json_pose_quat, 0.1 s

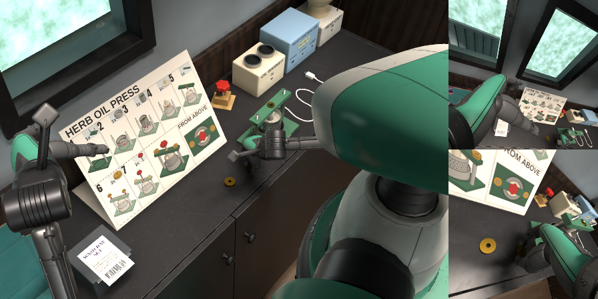R 375 -419 18, 0 1 -100, 70 -71 -1, 23, tips 16 29 124, 24 66 125, 6 67 125, -10 40 62, -21 40 55. L 495 65 544, 1 -84 -55, -100 -5 6, 96, tips 15 12 123, 21 -106 124, 4 -106 125, -13 -107 122, -28 -104 102. Base. Camera 33 458 1150, 29 -60 -75, -90 -44 0
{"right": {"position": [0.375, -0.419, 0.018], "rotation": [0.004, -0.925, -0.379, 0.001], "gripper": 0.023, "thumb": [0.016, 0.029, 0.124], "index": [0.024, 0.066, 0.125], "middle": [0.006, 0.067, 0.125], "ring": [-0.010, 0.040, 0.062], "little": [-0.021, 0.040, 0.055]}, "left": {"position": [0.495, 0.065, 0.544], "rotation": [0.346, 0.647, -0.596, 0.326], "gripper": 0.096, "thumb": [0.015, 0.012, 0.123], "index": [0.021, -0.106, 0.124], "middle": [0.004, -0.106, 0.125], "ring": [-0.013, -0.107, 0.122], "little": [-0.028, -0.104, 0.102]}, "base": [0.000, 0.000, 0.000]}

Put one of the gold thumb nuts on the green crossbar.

{"right": {"gripper": 0.008, "thumb": [0.016, 0.042, 0.120], "index": [0.023, 0.059, 0.124], "middle": [0.006, 0.060, 0.123], "ring": [-0.010, 0.040, 0.059], "little": [-0.021, 0.040, 0.053]}}
